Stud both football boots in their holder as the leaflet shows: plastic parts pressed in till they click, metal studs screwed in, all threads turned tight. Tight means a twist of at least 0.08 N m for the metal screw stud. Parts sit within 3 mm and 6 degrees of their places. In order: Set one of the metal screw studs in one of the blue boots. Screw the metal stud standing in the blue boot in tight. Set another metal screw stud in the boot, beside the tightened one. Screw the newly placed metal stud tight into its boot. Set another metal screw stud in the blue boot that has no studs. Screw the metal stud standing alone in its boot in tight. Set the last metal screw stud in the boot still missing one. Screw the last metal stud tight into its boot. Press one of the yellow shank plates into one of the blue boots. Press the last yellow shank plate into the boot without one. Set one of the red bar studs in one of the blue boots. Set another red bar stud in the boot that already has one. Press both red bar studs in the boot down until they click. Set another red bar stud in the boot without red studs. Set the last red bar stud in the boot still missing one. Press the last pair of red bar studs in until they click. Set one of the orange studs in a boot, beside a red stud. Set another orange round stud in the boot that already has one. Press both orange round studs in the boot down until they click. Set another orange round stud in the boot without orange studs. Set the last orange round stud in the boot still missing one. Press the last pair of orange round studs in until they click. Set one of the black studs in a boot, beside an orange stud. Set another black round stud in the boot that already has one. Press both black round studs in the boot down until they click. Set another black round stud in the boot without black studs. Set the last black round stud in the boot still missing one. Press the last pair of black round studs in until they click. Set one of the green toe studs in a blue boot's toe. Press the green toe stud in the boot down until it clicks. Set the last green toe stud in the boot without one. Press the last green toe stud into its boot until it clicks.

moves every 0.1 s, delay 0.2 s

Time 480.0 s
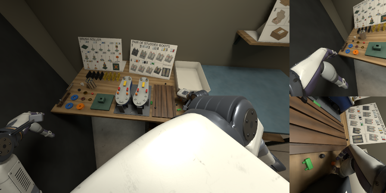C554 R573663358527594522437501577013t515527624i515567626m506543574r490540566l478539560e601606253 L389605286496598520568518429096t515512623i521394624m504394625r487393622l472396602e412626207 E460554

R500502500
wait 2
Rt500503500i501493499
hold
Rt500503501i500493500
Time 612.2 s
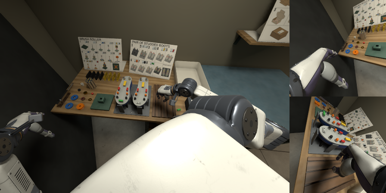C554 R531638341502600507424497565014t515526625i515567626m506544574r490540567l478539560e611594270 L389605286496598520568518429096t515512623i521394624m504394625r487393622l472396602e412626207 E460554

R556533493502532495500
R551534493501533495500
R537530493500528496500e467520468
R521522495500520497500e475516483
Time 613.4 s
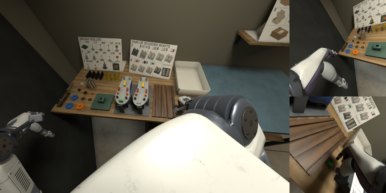C554 R566659336517598503483500599014t515526625i515567626m506544574r490540567l478539560e590608233 L389605286496598520568518429096t515512623i521394624m504394625r487393622l472396602e412626207 E460554

R500514500
R500511500
R500506500
hold
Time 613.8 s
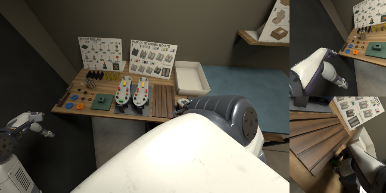C554 R566665336517598503483500599014t515526625i515567626m506544574r490540567l478539560e589609233 L389605286496598520568518429096t515512623i521394624m504394625r487393622l472396602e412626207 E460554

hold
Rt500507500i500493500
hold
Rt500507499i500492499
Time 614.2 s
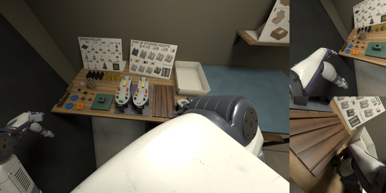C554 R566666336517598503483500599013t515528625i515567626m506544574r490540567l478539560e588610233 L389605286496598520568518429096t515512623i521394624m504394625r487393622l472396602e412626207 E460554

Rt500506499i501491499
Rt500505500
Ri500497500
Rt501502499i501494498r500500499
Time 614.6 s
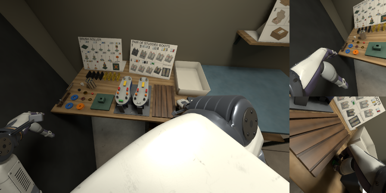C554 R565666336517598504483499599002t515535624i515560626m506544574r490540567l478539560e588610233 L389605286496598520568518429096t515512623i521394624m504394625r487393622l472396602e412626207 E460554

Rt501507497i502489496m500500498r500500497l501501498
Rt502512495i503484494m500500497
Rt501514495m500500497r500500497l501501497
Rt501515495m500500497r500500497
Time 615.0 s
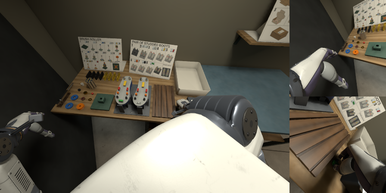C554 R566666336517598503483500599001t515535624i516557625m506544573r490540565l479539559e588610233 L389605286496598520568518429096t515512623i521394624m504394625r487393622l472396602e412626207 E460554

Rm500500497r500500497l501500498
Rm500500497r500500497l500500498
hold
Rt502514496m500500497r500500497l500500498
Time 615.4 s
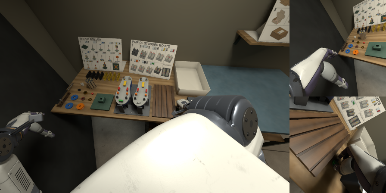C554 R566666336517598503483500599000t515536624i516557626m506544568r490540560l479540555e588610233 L389605286496598520568518429096t515512623i521394624m504394625r487393622l472396602e412626207 E460554

hold
R500495500499499500500t502514495m500500497r500501497l500501498
R499490500499498500500
R498487502500494500500m500500497l500501498
R497490504500489500500
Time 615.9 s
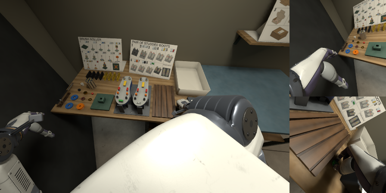C554 R566665336517598503482500598000t515536624i516557626m506544565r490540558l478540553e589609233 L389605286496598520568518429096t515512623i521394624m504394625r487393622l472396602e412626207 E460554

R497492505500485500500t502509497i501490497m500501498r500501499l500501499
R496493506500482500500t502505498i501494498m500501500
R495494508500480500500m500500501r499502500l500500501e530476522
R493494509500478500500t501506498i501493498m500500502e525480523
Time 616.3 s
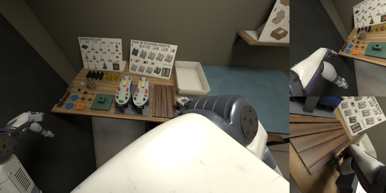C554 R564662338517598505467500595001t515535624i516558626m506545563r490541556l478542551e596604237 L389605286496598520568518429096t515512623i521394624m504394625r487393622l472396602e412626207 E460554

R492494510500475501500i500494498r500501501e520484524
R491495511499472501500e518486527
R490495514500469501500e516488533
R490496516500466500500t501508498i501492498l501500500e512494535
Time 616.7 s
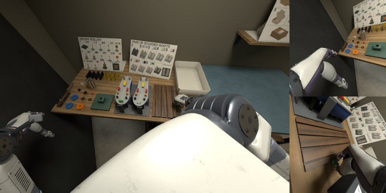C554 R562659341514598510439500580002t516535624i516558626m506545564r490543557l478541552e606596245 L389605286496598520568518429096t515512623i521394624m504394625r487393622l472396602e412626207 E460554

R490496516500465500500t501510497i501491497e504504533
R489497516500466501500t501511497i502489496m500500499r500500499l501500499e500508534
R489497514500468501500t501512497i502488496l500500499e502502537
R490499512500470501500t501514496i502487496
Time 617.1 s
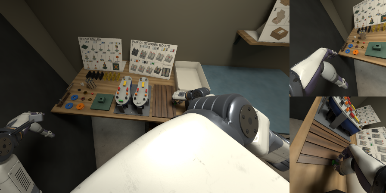C554 R557658347508599515411501545001t515535624i516557626m506545564r490543557l478541552e611594258 L389605286496598520568518429096t515512623i521394624m504394625r487393622l472396602e412626207 E460554

R492500511500473500500i502486495m500500499
R494501510500476500500t502514495
R494501509500479500500t502512496i502488495
R495501508499480500500t501507498i501492497
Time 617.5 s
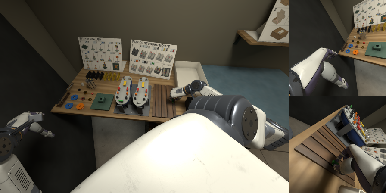C554 R554657352501599517400500508001t515536624i516557626m506545563r490543556l478541551e612594273 L389605286496598520568518429096t515512623i521394624m504394625r487393622l472396602e412626207 E460554

R495501507499482500500t501506498i501494498m500500501
R496501507500483500500r499500501l501500501
R496503506500485500500
R497503505500486500500m500499501r500500501
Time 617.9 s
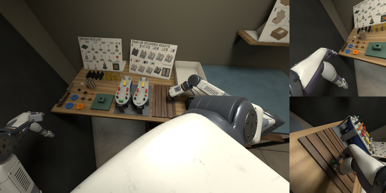C554 R551658356496599516402500479001t515535624i516558626m506545564r490543557l478541551e611592286 L389605286496598520568518429096t515512623i521394624m504394625r487393622l472396602e412626207 E460554

R498505504500487500500
R498506503500489500500
R499510501
R499511500500498500500
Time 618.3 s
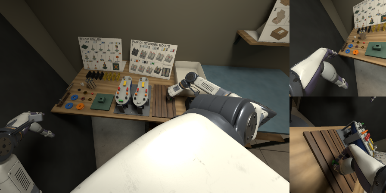C554 R550659358493599516408500461001t515535624i516558626m506544564r490543558l479541552e609592293 L389605286496598520568518429096t515512623i521394624m504394625r487393622l472396602e412626207 E460554

R500509500
R500504500
hold
Rt501508498i501492498
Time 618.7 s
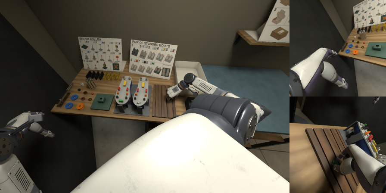C554 R550662358493599515409500460001t515535624i516558626m507544564r490543558l479541552e608593294 L389605286496598520568518429096t515512623i521394624m504394625r487393622l472396602e412626207 E460554

Rt501510497i502491497m500501499r500500499
Rt501505499i501495499
Rt500499500i500500499m500499500r500500501
Rt500498500i499502500m500499501r500500501
Rt500496500i499505500
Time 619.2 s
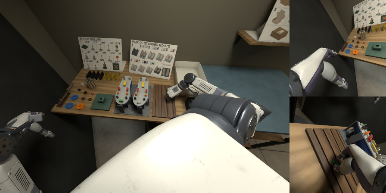C554 R550662358493599516408500460002t515535624i516557626m507545564r490543557l479541552e608593294 L389605286496598520568518429096t515512623i521394624m504394625r487393622l472396602e412626207 E460554

Rt500490500i499513500m500500502r500499502l500499502
Rt500483500i499520500m500500505r500498503l500500503
Rt500482499i499520499m500500504r500498504l500499503
Rt500493500i500515499r500498504l500500503
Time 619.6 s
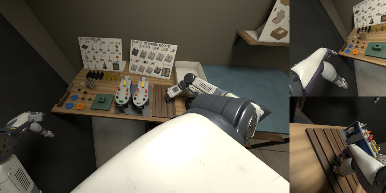C554 R550662358493599516408500460012t515528624i515565625m507544566r490542559l479541553e608593294 L389605286496598520568518429096t515512623i521394624m504394625r487393622l472396602e412626207 E460554

Ri500503500m500500505
Ri500496501r500500502l500500502
Rt500502500i500494501r500500502
Ri500496500m500500502
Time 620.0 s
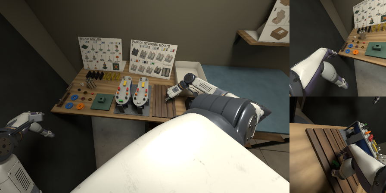C554 R550662358493599515408500460030t515517624i515580625m507543572r490539563l478541557e608593294 L389605286496598520568518429096t515512623i521394624m504394625r487393622l472396602e412626207 E460554

Rt501505500i501497500m500500501r500501501l501499502
Rt501510499i501491499m500500498r500501499l501499500
Rt501516498i501487498m500500497r500500497l500500498
Rt500499500i500501500m500500501r500500501l500499501
Rl500500502
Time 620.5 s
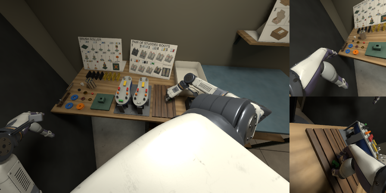C554 R550662358493599516408500460023t515521624i515573625m507544574r490540565l479540559e608593294 L389605286496598520568518429096t515512623i521394624m504394625r487393622l472396602e412626207 E460554

Rt499490501i499508501l500500502
R500498500
R500493500500501500500i500501500
R500490500500503500500
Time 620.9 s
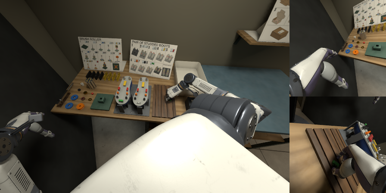C554 R550663358493599515408500460021t515522624i515574625m507544574r490540566l479539559e608593294 L389605286496598520568518429096t515512623i521394624m504394625r487393622l472396602e412626207 E460554

R500492500501507501500
R500495500502510501500
R500498499502512501500
R499497499502512500500t501500500
